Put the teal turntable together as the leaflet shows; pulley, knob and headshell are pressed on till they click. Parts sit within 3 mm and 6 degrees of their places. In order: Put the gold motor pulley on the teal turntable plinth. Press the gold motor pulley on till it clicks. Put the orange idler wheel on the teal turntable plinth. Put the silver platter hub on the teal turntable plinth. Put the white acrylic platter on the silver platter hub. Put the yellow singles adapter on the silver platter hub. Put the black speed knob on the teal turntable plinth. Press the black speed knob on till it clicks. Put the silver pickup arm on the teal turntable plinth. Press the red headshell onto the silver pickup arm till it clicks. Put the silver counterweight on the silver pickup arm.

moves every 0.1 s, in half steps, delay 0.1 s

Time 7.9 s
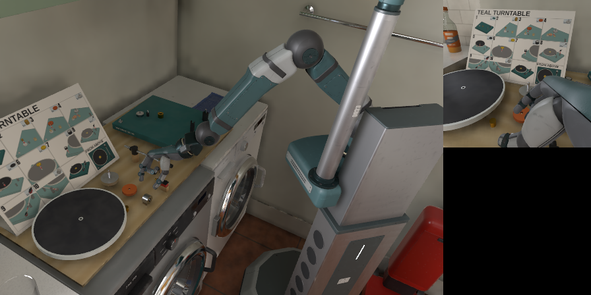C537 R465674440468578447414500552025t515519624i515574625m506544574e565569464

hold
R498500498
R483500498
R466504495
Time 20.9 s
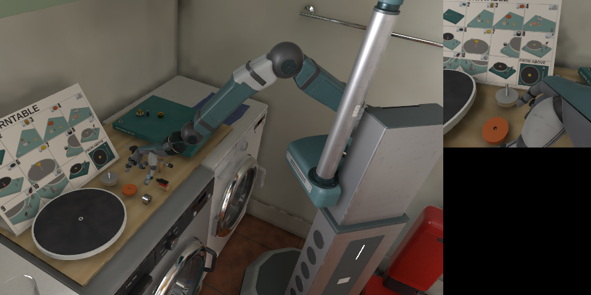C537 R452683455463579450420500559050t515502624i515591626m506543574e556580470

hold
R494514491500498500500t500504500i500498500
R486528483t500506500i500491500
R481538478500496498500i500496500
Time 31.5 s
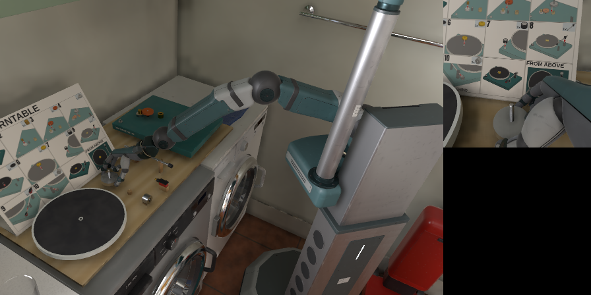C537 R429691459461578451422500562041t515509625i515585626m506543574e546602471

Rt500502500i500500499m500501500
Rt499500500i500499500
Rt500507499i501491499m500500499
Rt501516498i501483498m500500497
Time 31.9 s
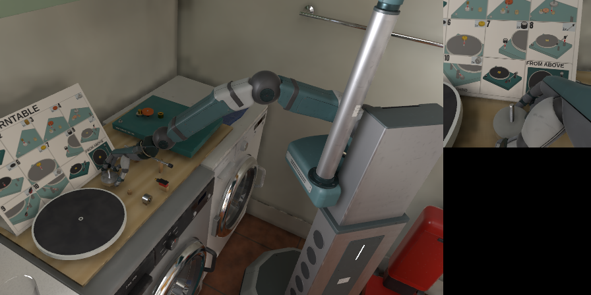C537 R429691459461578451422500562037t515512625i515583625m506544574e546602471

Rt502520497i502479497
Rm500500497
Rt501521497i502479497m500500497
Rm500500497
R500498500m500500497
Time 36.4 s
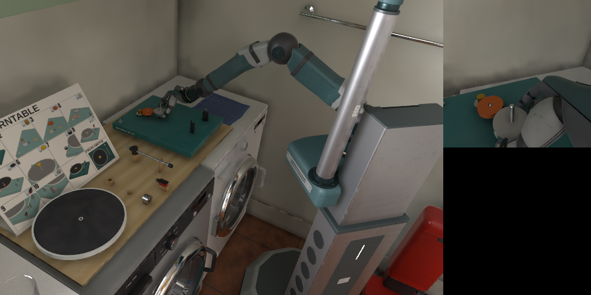C537 R458680554442578476462500593037t515511624i515582626m506545563e562586509

Rt500492500i500508500m500498507
Rt500496500m500498508
Rm500500506
hold
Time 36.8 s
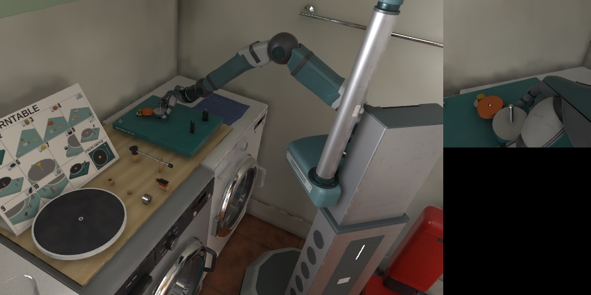C537 R458680554442578476462500593049t515503624i515590626m506543570e562586509

Rm500501502
R500490498
R500476498m500500501
R498462492
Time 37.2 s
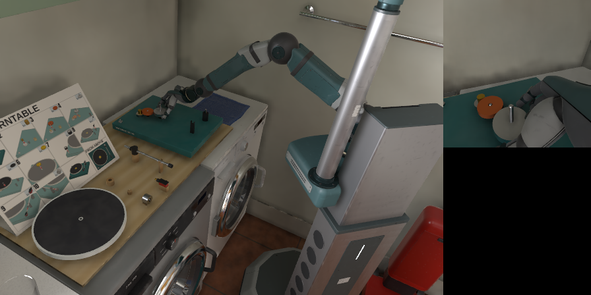C537 R458680554442578476462500593050t515503624i515590626m506544573e562585508

R497454488500498500500
R496444481500496500500
R495438477500496500500
R495444479
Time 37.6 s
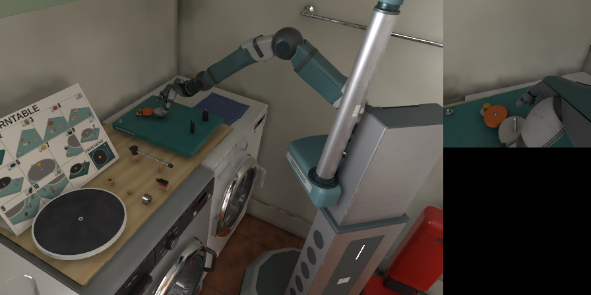C537 R457671551442578476461500592050t515503624i515591626m506544574e564580506

R496458484500498500500
R498478490
hold
hold
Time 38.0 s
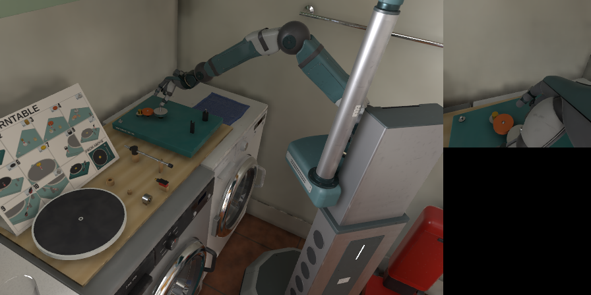C537 R456662548442578475460500592050t515503624i515591626m506544574e567575503

hold
Rm500500501
Rt500497500i501504500m499500510
Rt500492500i503510500m498511532
Rt500488499i505513499m498540546
Rt500489498i505510498m499553538
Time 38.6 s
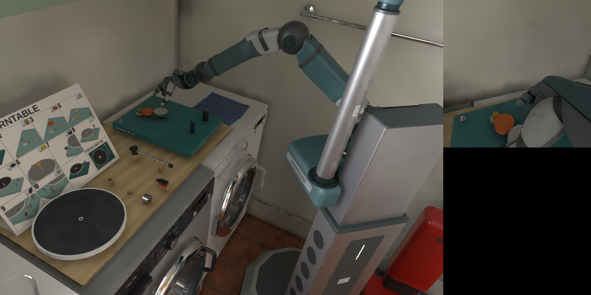C537 R456662548442578475460500591056t515499625i516596626m506544588e567575503

Rt500493499m500545517
Rm500526502
Rm500514499
hold
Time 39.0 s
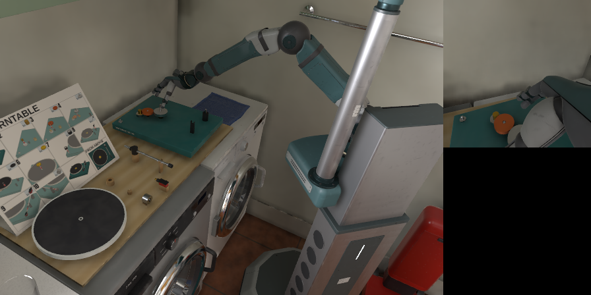C537 R456662548442578475460500591096t515488623i521603625m504599626e567575503

R501494494498500500500t500514501i500492500m500488500
R503484477494502501500t500516501i500489500m500488500
R505476452488504503500t500514501i500489500m500488500
R510478418479506505500t500512500i500490500m500488500
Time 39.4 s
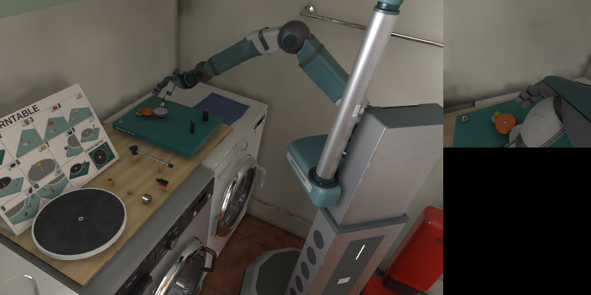C537 R456661546442577473460502592081t515499624i521595626m504595625e567574502

R512484391468510505500t500513500i500488500m500488500
R512494374460514505500t500512500i500489500m500488500
R511502368456518504500t500511500i500489500m500488500
R510508366451522503500t500509500i500488500m500488500
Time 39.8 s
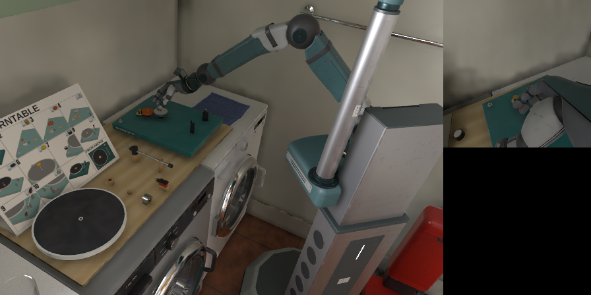C537 R458657526437568463466519592052t515514625i521581626m504582625e571566494

R510510364449524501500t500502500i500497500m500499500
R510512364449526499500t502520495i500486497m500493498
R510516364448528496500t500502500i500497500m500499500
R510518366449528493500t502520494i500485496m500491498
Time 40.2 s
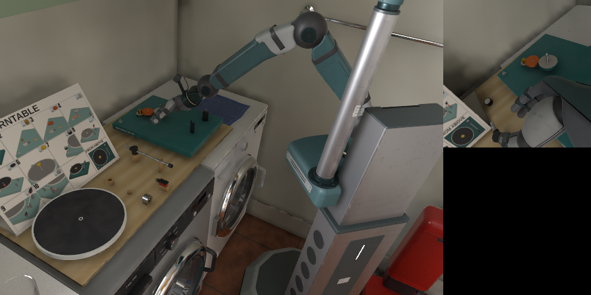C537 R460658499429552453481550585032t515525624i521570625m504573625e572563484

R510520364451530491500t499494502i500503501m500499501
R508522365452530488500i500505501
R506524363454530488500
R506526363458528487500
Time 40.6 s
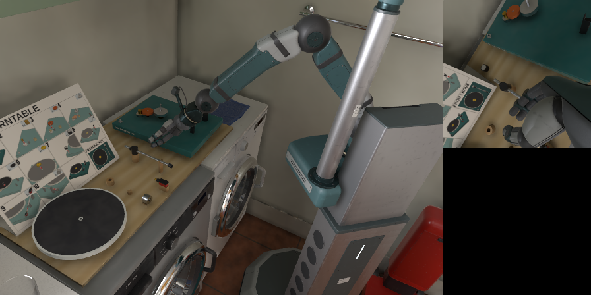C537 R462662472421540453501577564024t515529624i521566625m504568625e571562474

R504528364461528484500t500498500
R502534364465526483500
R499538369470522484500
R495544378476518487500
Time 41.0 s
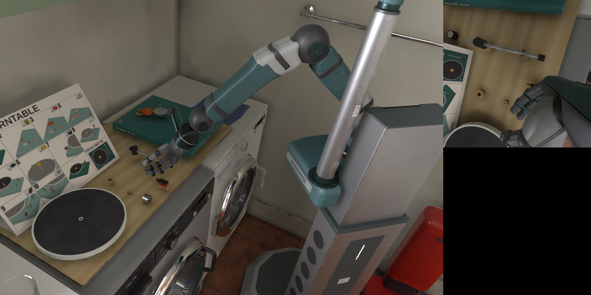C537 R462668445416536459520590539030t515525624i521569625m504569625e568566463

R491546397483514489500
R488542431488510492500
R489532461493506495500
R494516483
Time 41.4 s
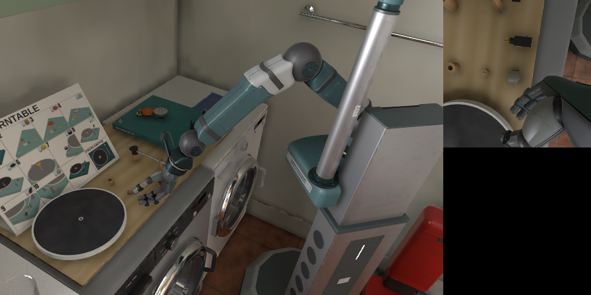C537 R460677425415538464531592524030t515524624i521569625m504569625e563575454

hold
hold
hold
hold
R491516498
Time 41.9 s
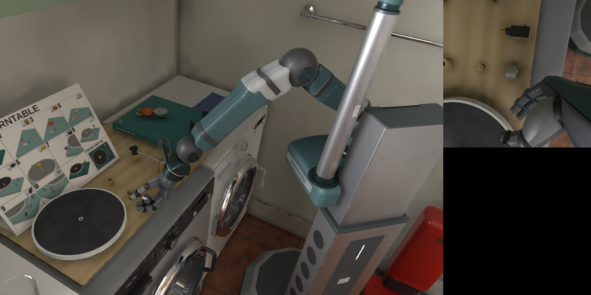C537 R459679423415538464532592522030t515524624i521569625m504569625e561577452

R481530496
R467536491
R458526485498500502500
R452512480499500504500
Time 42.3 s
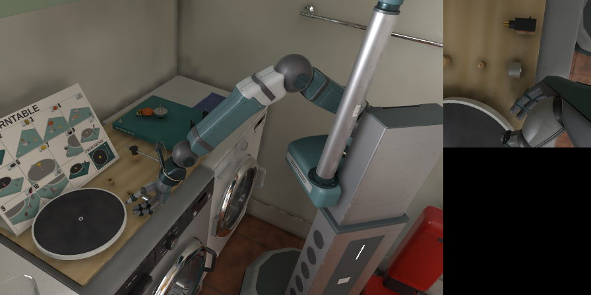C537 R455684422415538464532592522030t515524624i521569625m504569625e558582451

R448504479497500507500
R448498479496500511500
R450498481495500515500
R461498482495498515500
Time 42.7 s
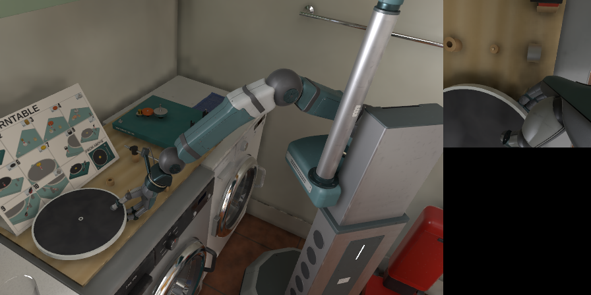C537 R445685418413533463527594521030t515524624i521569625m504569625e554591450

R473498488497498513500
R484496493
hold
Ri500498500
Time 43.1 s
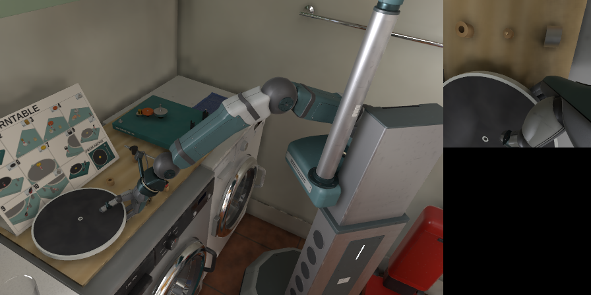C537 R439685415411525462519596519031t515524624i521570625m504569625e552596449

hold
Rt500506500i500499500m500495500
Rt500505500i501500500
R500500500500500500500t500505500m500494500
Rt500504500m500500499
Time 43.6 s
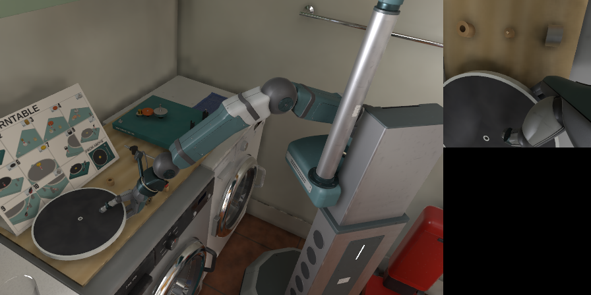C537 R438685415411525462519596519025t515529624i521570626m504566626e552596449

Rt500504500m500500499
Rt500504500i499500500
R500498500t500504500
Rt500504500
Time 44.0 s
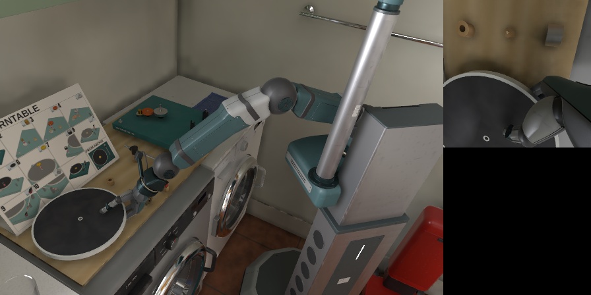C537 R438685415411525462519596518020t515533624i521570626m504566625e552596449

Rt500504500
Rt500504500
Rt500504500
Rt500504500
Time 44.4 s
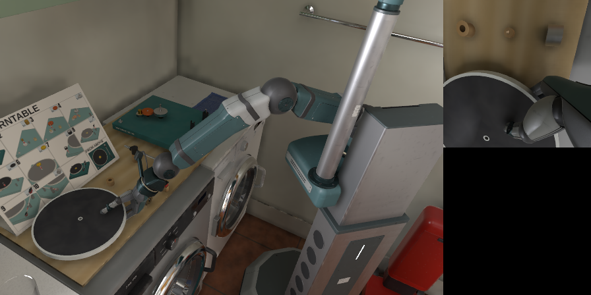C537 R438685415411525462519596518016t515538625i521570626m504567625e552596449

Rt500504500
Rt501510496i500492498m500496498
Rt504530484i499477493m500488496
Rt508545467i499467486m501481492
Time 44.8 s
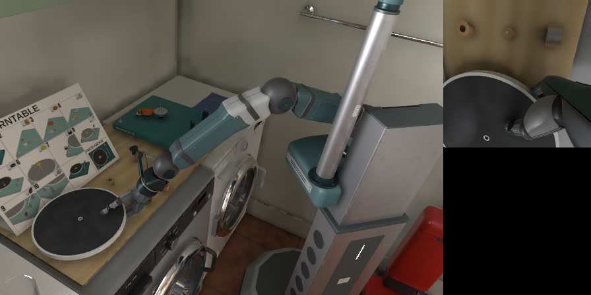C537 R438685415411525462519596518011t516542624i521568625m504566625e552596449

Rt509548462i499466484m501480491
Rm501480490
hold
Ri498466483
R500500502500500500500
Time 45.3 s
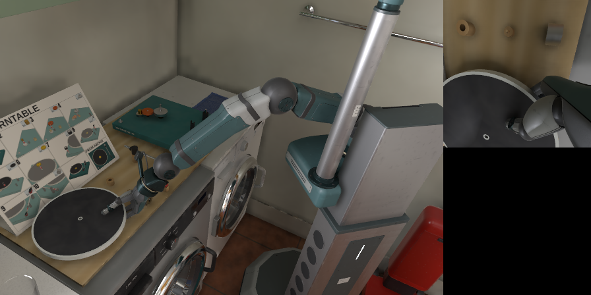C537 R438685415411524462518597518007t517543623i522566625m506565625e552596449

R500498502498500502500
R501496504497500507500
R499494504496500511500
R501492504495500515500
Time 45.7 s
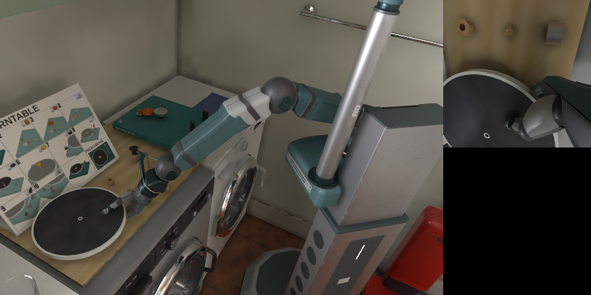C537 R438685415410520462515597517007t517544623i522566625m506565625e552596449

R500488502494500520500
R500486500493500522500
R500484500491500525500
R500482500491500525500i498468484m499481492
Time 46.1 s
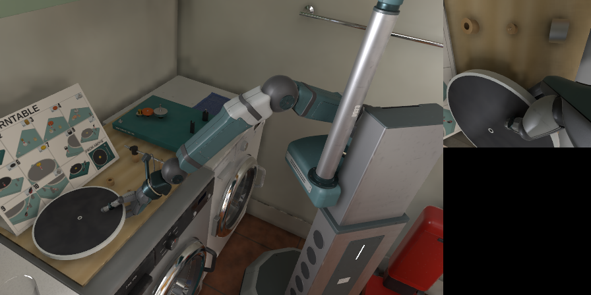C537 R438683415408507461502599513007t518543624i522565624m506564624e552595449

R502480500493500524500
R502478500493500524500
R502476500491500525500
R500476500491500525500t506549461i499469485
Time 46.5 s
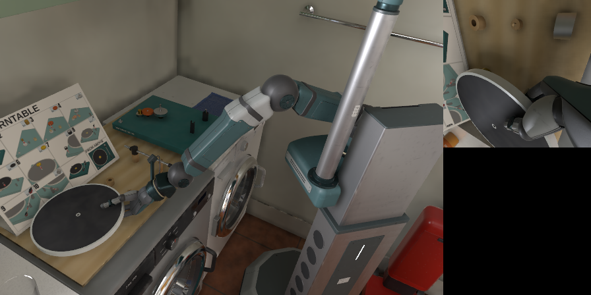C537 R438679415408491461487599508007t518542624i520565623m505564624e553594449

R500478500493500522500
R500482500494500520500
hold
hold
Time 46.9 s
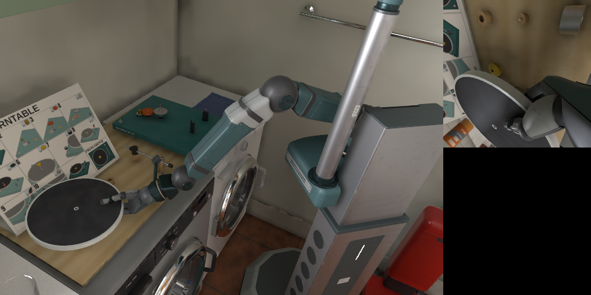C537 R438675415410479462475597505008t518542624i522564624m506564624e552595449

R502494502497500505500
R502494500497500507500
R500494500497500507500
hold
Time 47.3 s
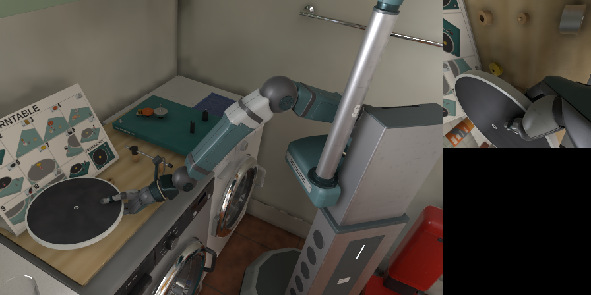C537 R438675415410477462474596504008t518542624i522564624m506564624e552595449

R502492502
R504480509
R506464519497502505500
R511452540497506505500
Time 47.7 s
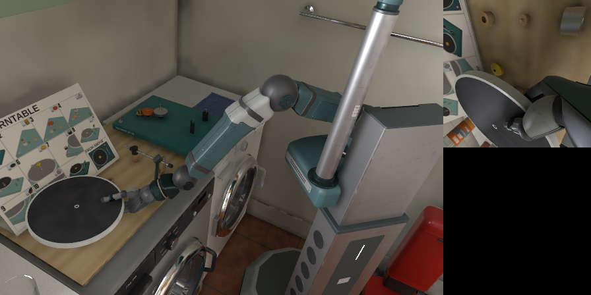C537 R439673416410477462474596504008t518542624i522564624m506564624e553594449

R516448560499508504500
R520448578499510504500
R522452585499512504500t505549461i498470486
R525456591499512504500
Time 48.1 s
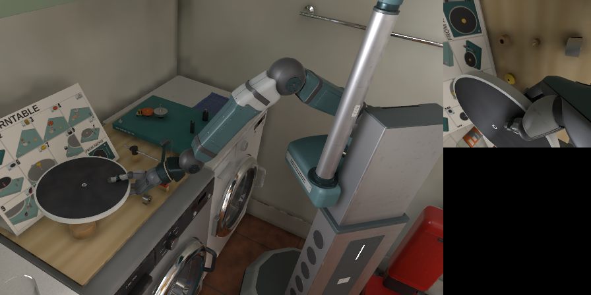C537 R442664429408477468474596506008t518542624i522564624m506564624e556585454

R525460593499514504500
R525464593497514505500
R525468593497514505500
R524470595499514504500
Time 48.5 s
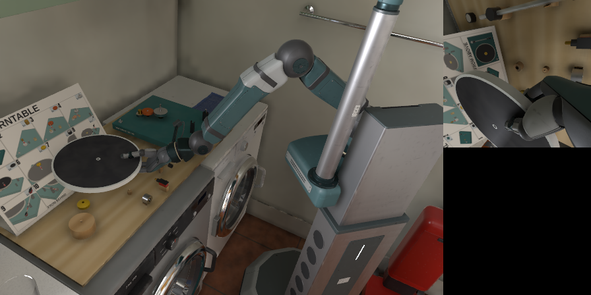C537 R447657448405477477475596508008t517542624i521565624m505564624e561575462

R524472597499516504500
R524474597499516504500
R526476597499516504500
R526478597499516504500
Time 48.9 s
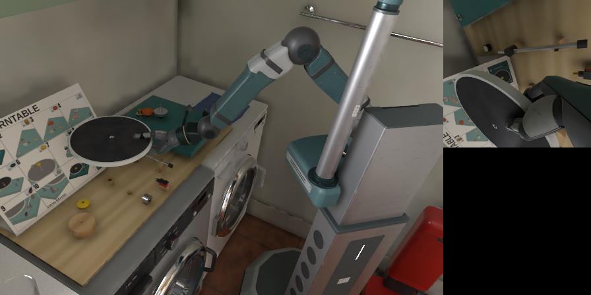C537 R452652467403477487476597510008t517542624i521565624m505564624e565569469

R526478597499516504500
R525480599499516504500
R525484599499516504500
R525486599499516504500
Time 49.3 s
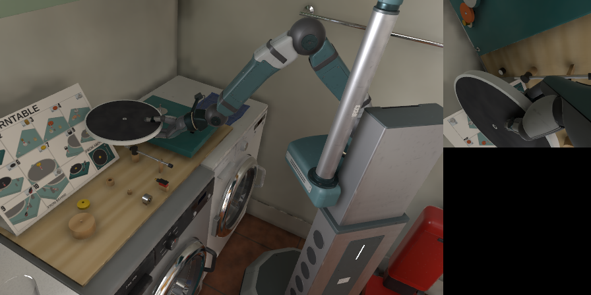C537 R457649488403478498478597513008t517542624i521565624m505564624e569564476

R527488599499516504500
R527492599499518504500
R527494599499518504500
R525498599500516502500
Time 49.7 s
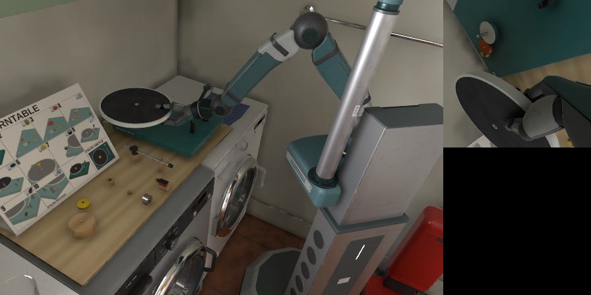C537 R462648508403478510479597515008t517542624i521565624m505564624e572562483

R525502599501516504500
R526508597499516504500
R526516595499516504500
R525526593501516504500
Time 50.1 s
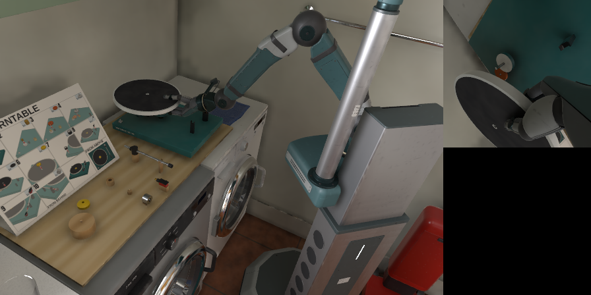C537 R467650528405478522482597517008t517542624i520565624m505564624e573563490

R524538587501514504500
R520550569501512504500
R514556550501508504500
R509550529501504504500t505549461
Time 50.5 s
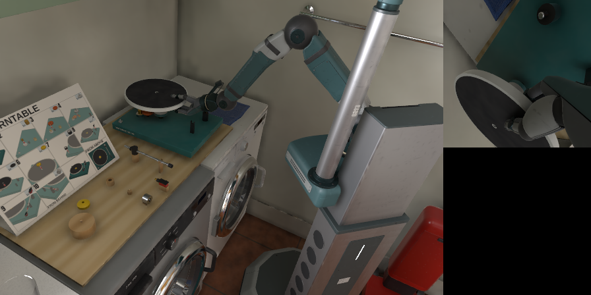C537 R472659544407479531484597519008t517542624i520565624m505564624e570568498

R505534513501502504500
R505516503
hold
R500496500
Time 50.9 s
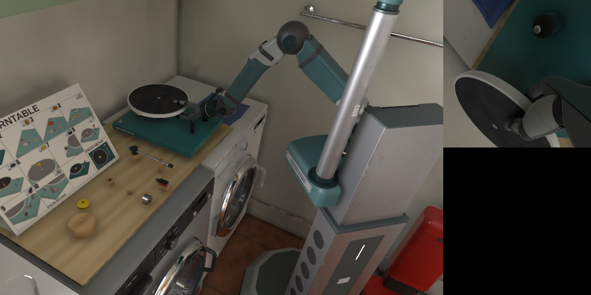C537 R473666547408479533484597519008t517542624i520565624m505564624e566574501

hold
R502496500
R506498499500500500500
R509502496499500494500
R509510496499500494500
R506516499499500496500
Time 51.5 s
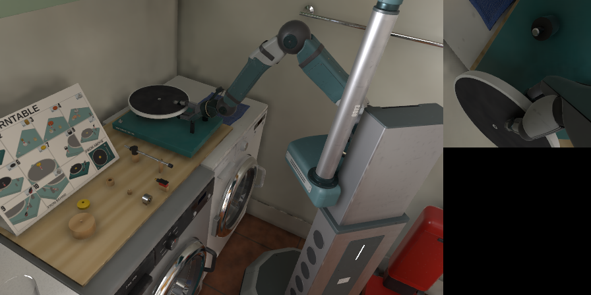C537 R473667547407482533487598518008t517542624i520565624m505564624e567573501

R502518500500500498500
R500516500500500498500
hold
R500500500
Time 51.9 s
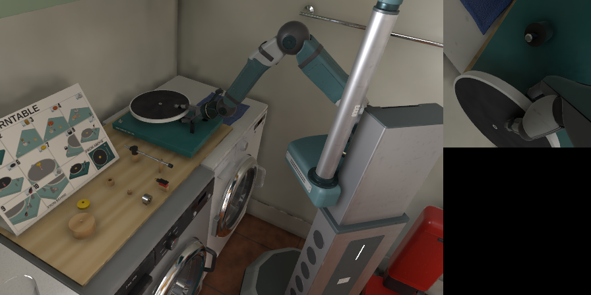C537 R474671546407487533492598517008t517542624i520565624m505564624e566575502

hold
hold
Rt504549461i499470487
hold
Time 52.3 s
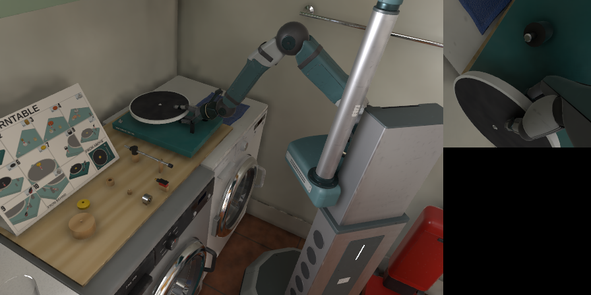C537 R474672547406487533492598516008t517542624i520565624m505564624e566575502

R502494500
hold
R502494500
hold
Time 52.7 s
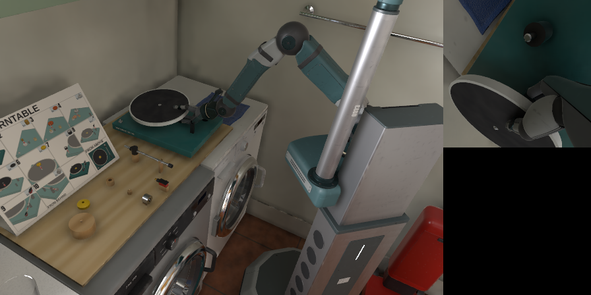C537 R474671546406487533492598516008t515542623i522565624m506565624e566575502

hold
R502498500500500500500t503540474i498478492m499484494
Rt500515493i499492498m500494498
Rt500499500i500501500m500501500
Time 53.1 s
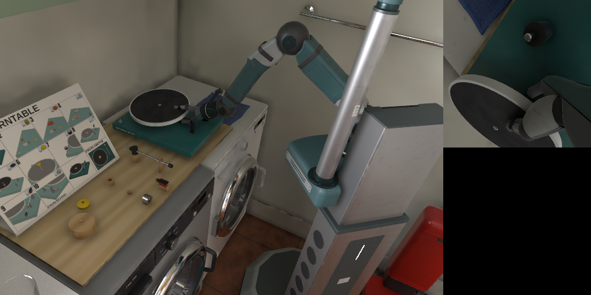C537 R474671546406489533494599516008t515542624i521565624m505565624e566575502

R502498500t500497499i501503500m501503500
Rt500496499i501504500m501505500
R502500500t500482500i500510501m500510501
Rt500484501i499511501m499509501
